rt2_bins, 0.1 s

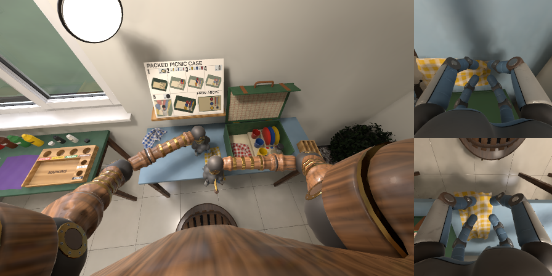R 374 -82 87, 7 1 -100, 72 69 5, 49, tips 0 -34 179, 34 0 179, 0 34 179, -35 0 179. L 590 -38 95, 16 -7 -98, 65 76 5, 36, tips 0 28 179, 28 0 179, 0 -28 179, -28 0 179. Base. Camera 106 -10 1006, 53 -7 -84, -13 -99 0

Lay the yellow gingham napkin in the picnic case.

0 126 126 132 128 125 128 190 128 128 128 128 128 128 128 128 128 128 128 128 126 134 132 127 126 132 208 128 128 128 128 128 128 128 128 128 128 128 128 128 128 128
